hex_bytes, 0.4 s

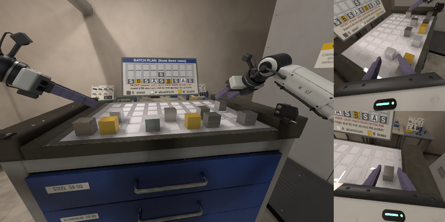R 301 123 591, -12 55 83, 99 0 14, 60. L -274 103 398, 60 57 56, 69 0 -73, 60. Base. Head 2 19. Camera 448, 0 33 95, 100 0 0

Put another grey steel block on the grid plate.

7AC7FD8B47E77FF81187C800800800800800800877800800800800800
